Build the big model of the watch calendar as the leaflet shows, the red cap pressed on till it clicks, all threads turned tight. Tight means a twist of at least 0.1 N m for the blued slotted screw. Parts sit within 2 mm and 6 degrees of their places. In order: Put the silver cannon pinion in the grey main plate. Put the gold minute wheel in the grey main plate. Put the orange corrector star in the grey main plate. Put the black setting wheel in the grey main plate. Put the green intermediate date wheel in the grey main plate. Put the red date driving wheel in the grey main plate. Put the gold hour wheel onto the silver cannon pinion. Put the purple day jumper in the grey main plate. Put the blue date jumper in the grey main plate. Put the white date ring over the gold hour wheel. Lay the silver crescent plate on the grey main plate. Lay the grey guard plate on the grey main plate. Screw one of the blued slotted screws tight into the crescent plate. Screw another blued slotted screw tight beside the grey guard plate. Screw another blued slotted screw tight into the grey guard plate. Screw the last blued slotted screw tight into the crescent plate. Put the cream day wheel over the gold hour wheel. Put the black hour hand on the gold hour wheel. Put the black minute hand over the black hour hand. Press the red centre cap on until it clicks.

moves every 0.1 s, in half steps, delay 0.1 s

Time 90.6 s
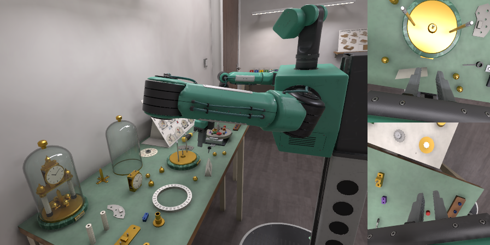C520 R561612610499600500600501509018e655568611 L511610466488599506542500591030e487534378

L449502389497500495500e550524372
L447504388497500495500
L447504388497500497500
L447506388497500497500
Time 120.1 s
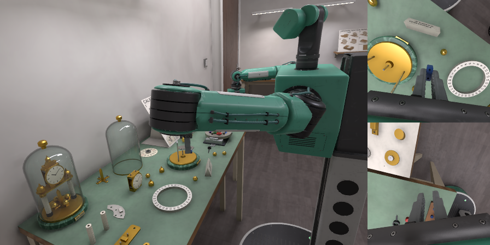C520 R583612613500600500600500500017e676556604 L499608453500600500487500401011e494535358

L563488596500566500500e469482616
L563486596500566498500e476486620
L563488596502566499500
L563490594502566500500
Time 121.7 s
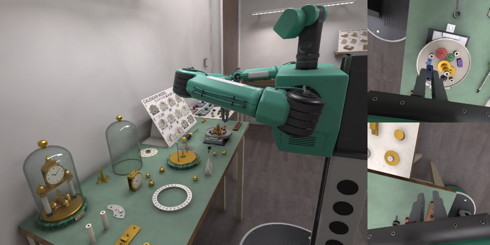C520 R583612613500600500600500500017e676555604 L552609535501600499410501543011e501538456

L500562498
L501544496502498500500
L500520498
hold
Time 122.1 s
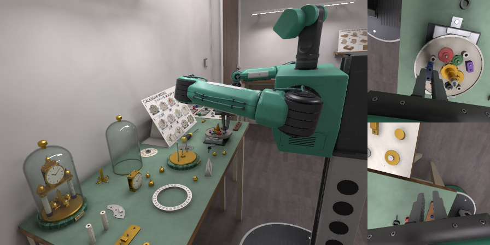C520 R583612613500600500600500500017e676555604 L552621536500600500410500543011e502546459

hold
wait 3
R499496496 L499500496
hold
L499498496
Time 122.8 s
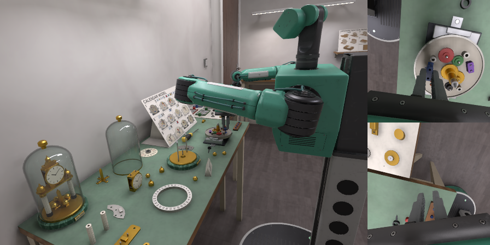C520 R583612613500600500600500500017e676556604 L552621536500600500410500543011e502546459

hold
hold
hold
L500500500
L501504504
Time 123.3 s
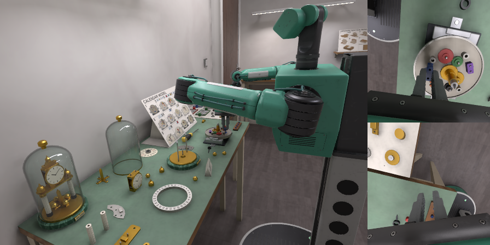C520 R583612613500600500600500500017e676556604 L552621535500600500410500543011e502546459

L501506502
L500508498
L499508496
L501508496
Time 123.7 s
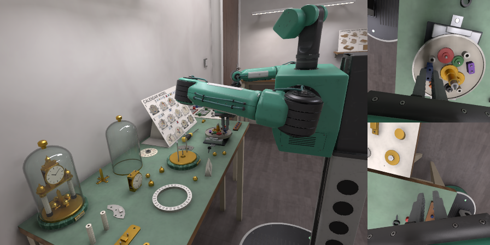C520 R583612613500600500600500500017e676556604 L552623536500600500410500543011e502547460

L501508496
L500510498
L500510498
L501508496
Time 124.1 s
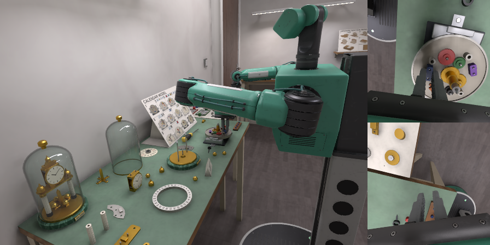C520 R583612613500600500600500500017e676556605 L552625536500600500410500543011e502548460

L501504496
hold
hold
L500498498
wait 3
L500498498500500500510
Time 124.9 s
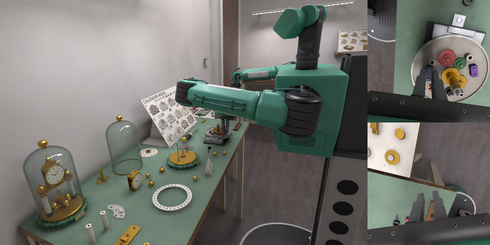C520 R583612613500600500600500500017e676556604 L552625536500600500410500543011e502548460

L500498498500500500505
L501496496
L501482496
L501466496
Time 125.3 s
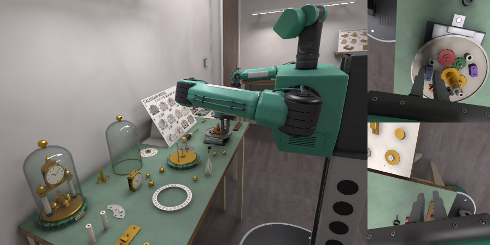C520 R583612613500600500600500500017e676556604 L552625536500600500410501543016e502548460

L501460486
L498464473500500500513
L491472446
L480480421
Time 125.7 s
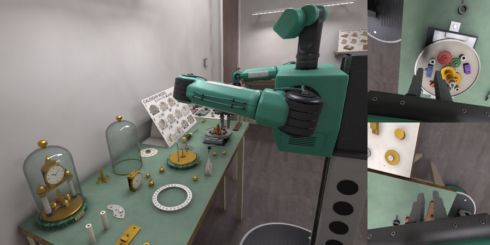C520 R583612613500600500600500500017e676556604 L551617532500600500410501543029e501544457

L467486399
L458492389
L450498387502502500500
L445500390
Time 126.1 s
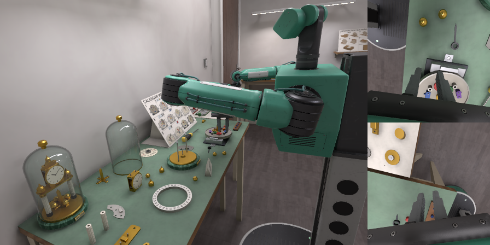C520 R583612613500600500600500500017e676556604 L544615511501600500410500543029e491541439

L440502392502502499500e467498374
L438504394502502499500e475500368
L435504395502502499500e484506364
L433506397502502499500e494512358
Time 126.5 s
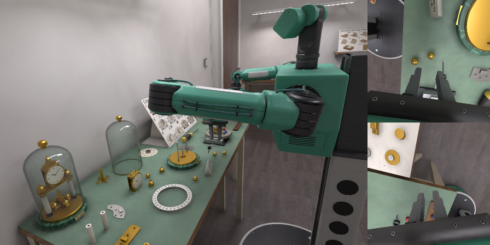C520 R583612613500600500600500500017e676555604 L530616488501600503411500545029e484540411

L430506400503502497500e506514359
L427508404503504497500e516516362
L425508405502504499500e526518370
L424510407502502499500e534520372
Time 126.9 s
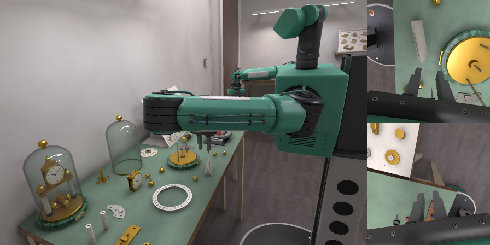C520 R583612613500600500600500500017e676555604 L512618465504600506412500547029e486544373

L422510408504502499500e542520381
L419512410504502499500e546518396
L416514413502502499500
L414514415502502499500
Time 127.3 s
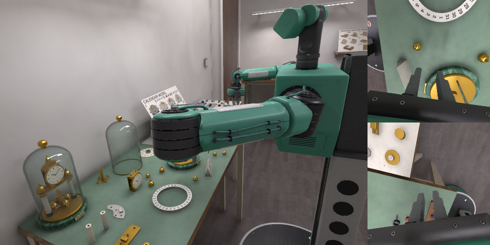C520 R583612613500600500600500500017e676555604 L497620448505599509413500549029e494547353

L414516417
L413518419502502500500
L417522426e528506464
L424524434
